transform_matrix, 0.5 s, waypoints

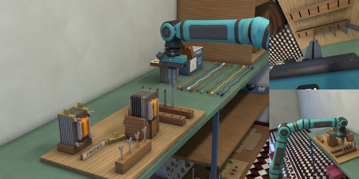R 817 -88 169, 1 0 -100, 99 15 1, 3. Base. Camera -61 1214 653, 61 -73 -31, -77 -64 -3
matrix: -0.152 0.988 0.007 0.817 0.988 0.152 -0.003 -0.088 -0.004 0.007 -1.000 0.169; gripper: 0.003
base: 0.000 0.000 0.000

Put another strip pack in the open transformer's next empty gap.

matrix: -0.152 0.988 0.006 0.799 0.988 0.152 -0.003 0.013 -0.004 0.006 -1.000 0.314; gripper: 0.000
